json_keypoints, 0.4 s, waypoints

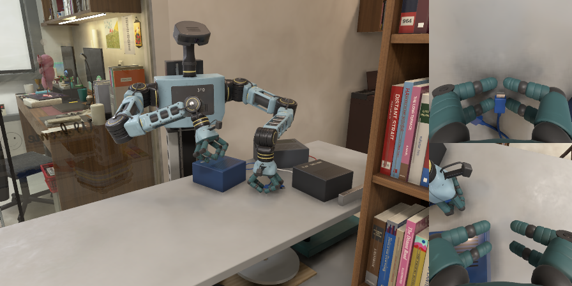R 532 -2 134, 47 24 -85, 53 -85 5, 26, tips 19 -21 109, 19 21 109, -19 21 109, -19 -21 109. L 545 181 -7, 0 0 -100, -62 -78 0, 7, tips 19 11 109, 19 -12 109, -19 -16 110, -19 15 110. Base. Camera 1623 -283 559, -92 23 -30, 25 97 -2
{"right": {"points": [475.5, -30.6, 236.0, 519.4, 17.2, 132.5, 543.7, -21.9, 135.0], "thumb": [18.6, -21.2, 109.2], "index": [18.6, 21.1, 108.6], "middle": [-18.6, 21.2, 109.0], "ring": [-18.6, -21.2, 108.9]}, "left": {"points": [544.4, 181.3, 113.2, 536.4, 170.7, -6.8, 553.0, 191.6, -6.8], "thumb": [18.6, 11.1, 109.0], "index": [18.6, -11.9, 109.0], "middle": [-18.6, -15.8, 109.5], "ring": [-18.6, 15.0, 109.5]}, "base": [0.0, 0.0, 0.000]}

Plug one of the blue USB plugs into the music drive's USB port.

{"right": {"points": [475.7, -30.4, 235.9, 519.5, 17.5, 132.3, 544.0, -21.8, 134.8], "thumb": [18.6, -21.4, 109.3], "index": [18.6, 21.0, 108.5], "middle": [-18.6, 21.8, 109.0], "ring": [-18.6, -20.9, 108.7]}, "left": {"points": [544.5, 181.5, 112.2, 538.6, 173.4, -7.8, 551.1, 189.1, -7.8], "thumb": [18.6, 4.6, 109.1], "index": [18.6, -4.1, 109.0], "middle": [-18.6, -17.3, 109.0], "ring": [-18.6, 16.6, 109.0]}}
